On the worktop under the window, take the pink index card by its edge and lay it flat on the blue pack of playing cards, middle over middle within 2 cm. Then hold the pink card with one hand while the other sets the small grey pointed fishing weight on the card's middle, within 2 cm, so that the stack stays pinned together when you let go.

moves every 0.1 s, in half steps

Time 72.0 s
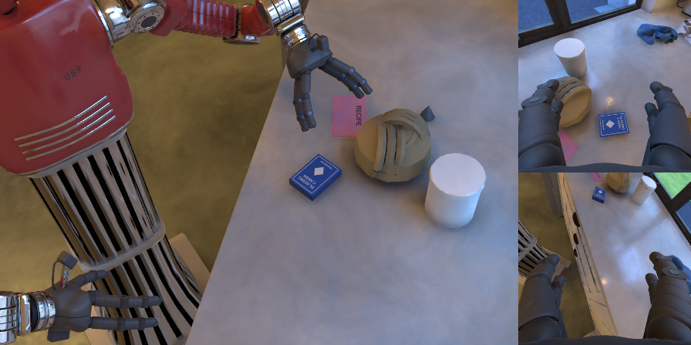C554 R420750369559567545577468445126t518426647i518574647m482574647r482426647e319746375 L517750473545562435420496440126t518574647i518426647m482426647r482574647e465769566

R500498502 L500498502
L503506515502506500500t500496500i500504500m500504500r500496500
L508522534506516501500t500493500i500508500m500508500r500492500
L515540558512526502500t500490500i500510500m500510500r500490500
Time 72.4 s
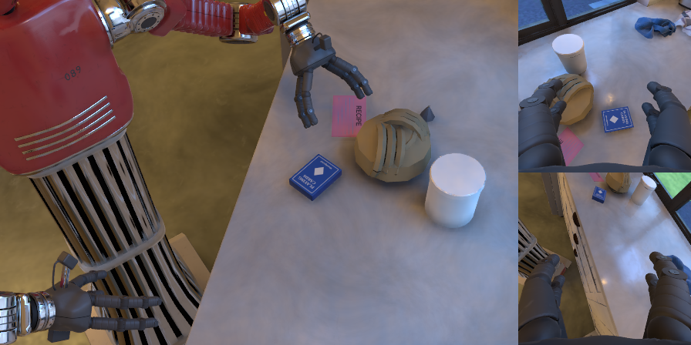C554 R420750369559567545577468445126t518426647i518574647m482574647r482426647e319747375 L518754478539564434415497447120t518568647i518432647m482432647r482568647e463770568

L523558580518536502500t500490500i500510500m500510500r500490500
L527568591522542502500t500491500i500510500m500510500r500490500
L528572595522544504500t500494500i500510500m500510500r500490500
L528570595522544504500t500495500i500511500m500511500r500489500e495478524
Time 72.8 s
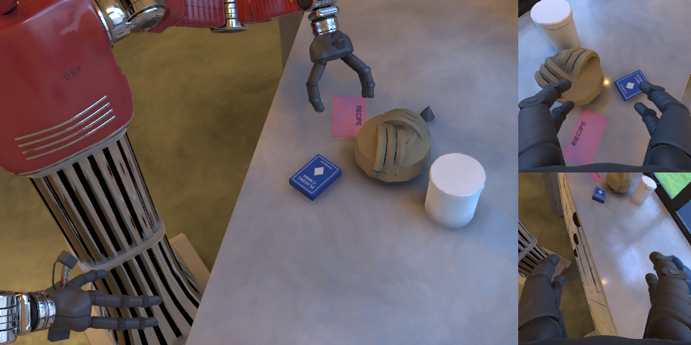C554 R420750369559567545577468445126t518426647i518574647m482574647r482426647e319747375 L524770497517575436403501476096t518557647i518445647m482445647r482555647e456767576

L528572597522546502500t500494500i500504500m500504500r500496500e506474520
L525572589522544502500t500493500i500504500m500504500r500496500e515470517
L524572574522542502500t500499500i500501500m500501500r500499500
L516564544516530501500t500496501i500514500m500514500r500486500
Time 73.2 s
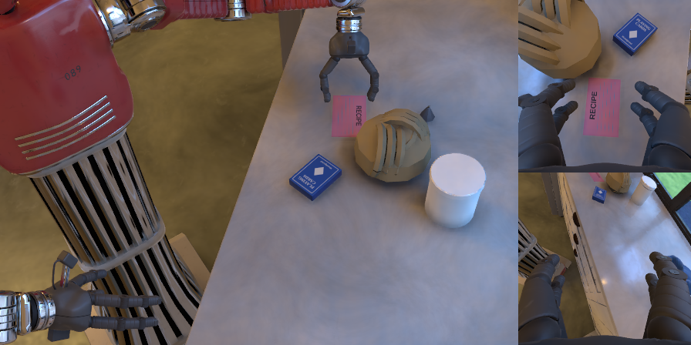C554 R420750369559567545577468445126t518426647i518574647m482574647r482426647e319747375 L529786515495584446400500508086t518552647i518450647m482450647r482550647e459761580

L506552511t500502500i500501500m500501500r500499500
L499530496t500498500i500500499m500500499r500500499
L499512496t500497499
Li500498500m500498500r500502500
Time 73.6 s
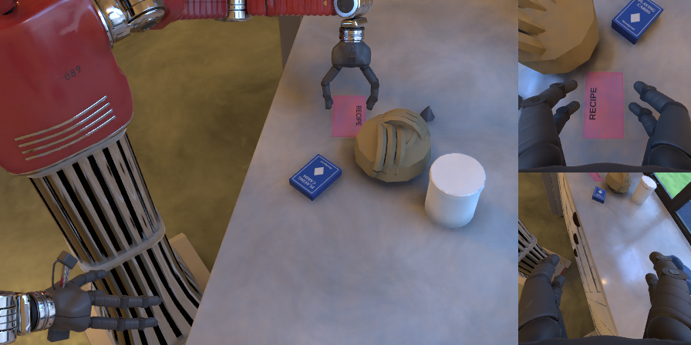C554 R420750369559567545577468445126t518426647i518574647m482574647r482426647e319747375 L529792515494585447401500511081t518549647i518453646m482453646r482547646e460761579

L500498500i500499500m500499500r500501500
hold
hold
hold
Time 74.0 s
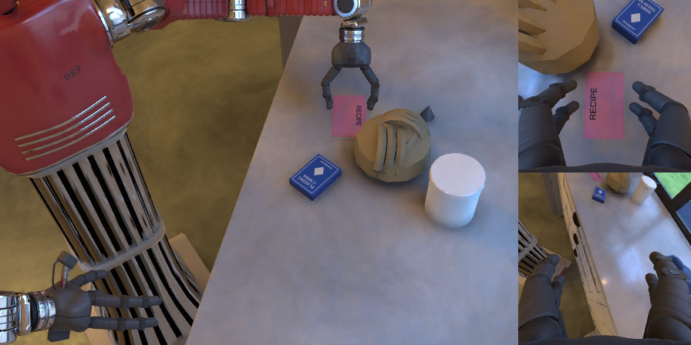C554 R420750369559567545577468445126t518426647i518574647m482574647r482426647e319747375 L529792515494585447401500510080t518548647i518452646m482452646r482548646e460761579

L498494502
hold
hold
L500500500
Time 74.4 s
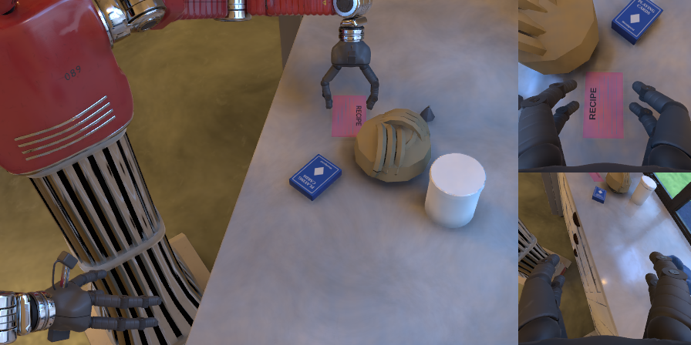C554 R420750369559567545577468445126t518426647i518574647m482574647r482426647e319747375 L529792515494585447401500510080t518548647i518452646m482452646r482548646e460761580

L500514502
L497528505
L497528505
L500520502
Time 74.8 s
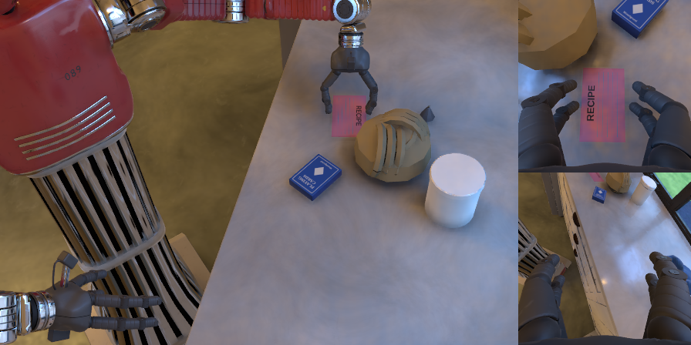C554 R420750369559567545577468445126t518426647i518574647m482574647r482426647e319747375 L529797516494585447401500510080t518548647i518452646m482452646r482548646e458762579

L500508500
hold
hold
L500498502
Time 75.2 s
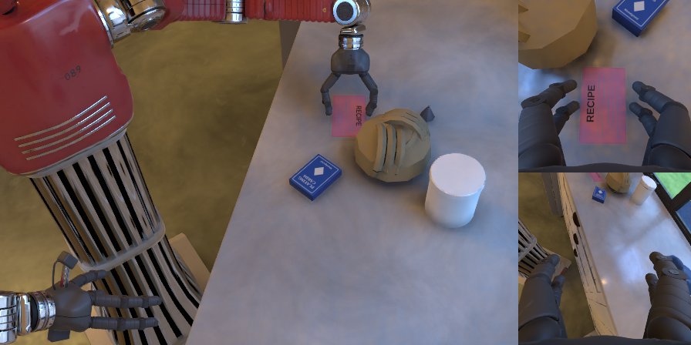C554 R420750369559567545577468445126t518426647i518574647m482574647r482426647e319747375 L529798516494585447401500510080t518548647i518452646m482452646r482548646e458763579

L500502502
L500508500
L498510500
L498508502
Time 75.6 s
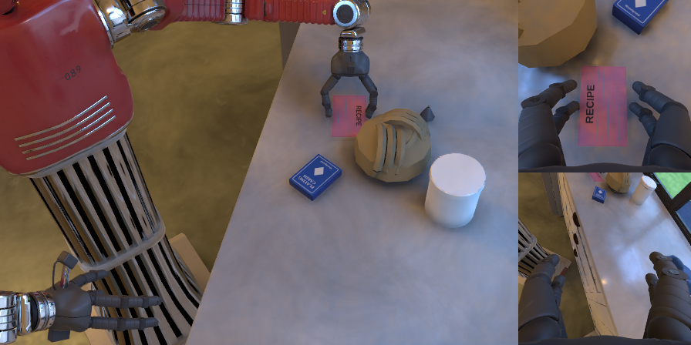C554 R420750369559567545577468445126t518426647i518574647m482574647r482426647e319747375 L528800516494585447401500510080t518548647i518452646m482452646r482548646e458763579

L500508502
L500508502
L500508502
L500498500
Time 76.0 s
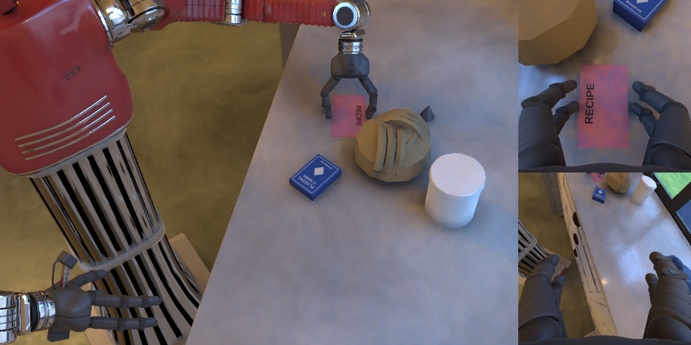C554 R420750369559567545577468445126t518426647i518574647m482574647r482426647e319746375 L529802516495585447401500510080t518548647i518452646m482452646r482548646e457764579

hold
hold
hold
hold
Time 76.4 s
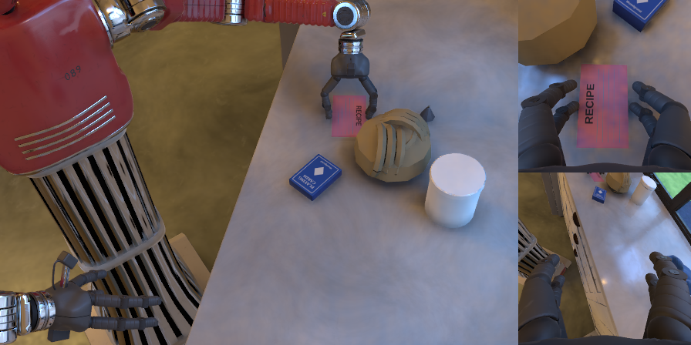C554 R420750369559567545577468445126t518426647i518574647m482574647r482426647e319747375 L529802516495585447401500510080t518548647i518452646m482452646r482548646e457764579

hold
Li500501500m500501500r500499500
Lt500497500i500504500m500504500r500495500
Lt500493500i500508500m500508500r500492500
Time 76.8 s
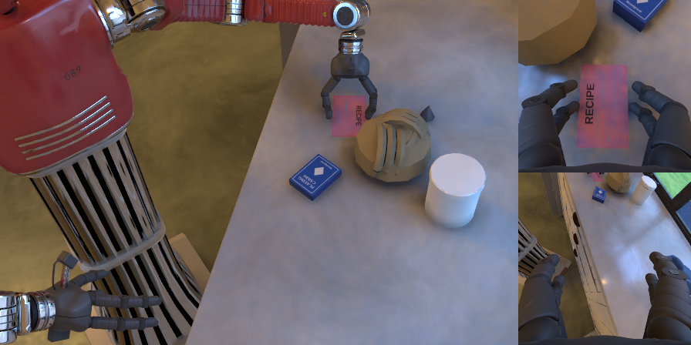C554 R420750369559567545577468445126t518426647i518574647m482574647r482426647e319747375 L529802516495585447401500510076t518546647i518454646m482454646r482546646e457764579

Lt500490500i500510500m500511500r500490500
Lt500490500i500511500m500512500r500489500
Lt500490500i500506500m500511500r500489500
Lt500499500m500505500r500495500
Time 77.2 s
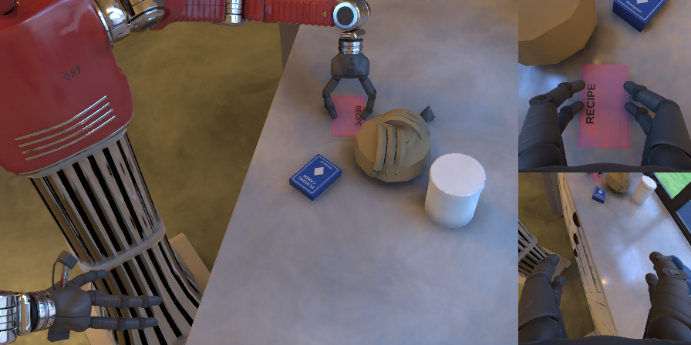C554 R420750369559567545577468445126t518426647i518574647m482574647r482426647e319747375 L529802516495585447401500510053t518534647i518464646m482459647r482541647e457764579

Lt500499499i500506499m500511499r500489499
Li500506499
hold
hold
